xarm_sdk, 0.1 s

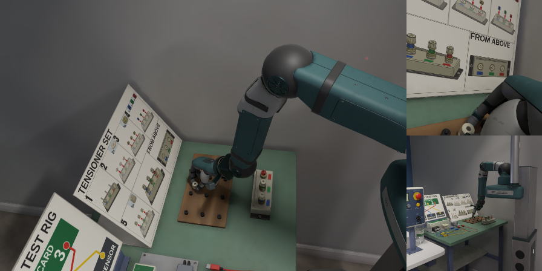R 550 -307 899, 33 11 -94, 54 -83 9, 4, tips 16 34 125, 16 62 126, 7 44 67. Camera 476 310 1824, 4 -66 -75, -100 1 -6
arm.set_servo_cartesian([550.0, -307.3, 899.0, 174.4, -19.5, 35.0])
arm.set_gripper_position(36)
arm.move_thumb(15.7, 33.7, 124.5)
arm.move_index(15.7, 61.7, 125.5)
arm.move_middle(6.6, 43.8, 66.9)

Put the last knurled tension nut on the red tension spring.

arm.set_servo_cartesian([526.7, -309.2, 927.9, 174.4, -19.5, 33.5])
arm.set_gripper_position(0)
arm.move_thumb(15.8, 39.3, 123.2)
arm.move_index(15.8, 56.4, 124.0)
arm.move_middle(6.5, 43.7, 67.3)
